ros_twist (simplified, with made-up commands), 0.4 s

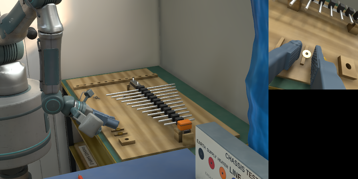R 404 -257 48, 86 7 -51, 13 -99 8, 23. Base. Camera 177 -1748 707, 19 92 -33, 97 -22 -5

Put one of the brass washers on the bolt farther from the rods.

twist: {linear: {x: 0.025, y: -0.001, z: -0.014}, angular: {x: -0.03, y: -0.03, z: 0.00}}
gripper: {position: 0.023}
cmd_vel: {linear: {x: 0.000, y: 0.000}, angular: {z: 0.000}}
